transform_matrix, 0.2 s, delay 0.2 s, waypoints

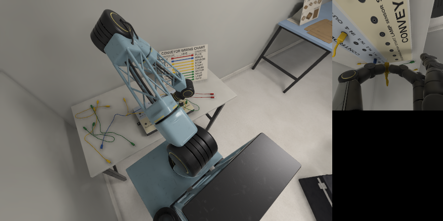R 442 -117 126, 31 52 -80, -86 51 0, 6, tips 0 -17 158, 30 95 176, 0 12 160, -30 95 176. Base. Head -37 58. Camera -5 162 969, 42 -32 -85, -60 -80 0
matrix: -0.409 -0.859 0.309 0.442 -0.684 0.513 0.520 -0.117 -0.605 0.001 -0.796 0.126; gripper: 0.006; thumb: 0.000 -0.017 0.158; index: 0.030 0.095 0.176; middle: 0.000 0.012 0.160; ring: -0.030 0.095 0.176
base: 0.000 0.000 0.000
head: -0.646 1.009

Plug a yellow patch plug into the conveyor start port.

matrix: -0.372 -0.859 0.352 0.440 -0.626 0.513 0.587 -0.120 -0.685 -0.002 -0.729 0.091; gripper: 0.000; thumb: 0.000 -0.003 0.149; middle: 0.000 -0.011 0.147; ring: -0.030 0.094 0.176
base: 0.000 0.000 -0.001
head: -0.645 1.009
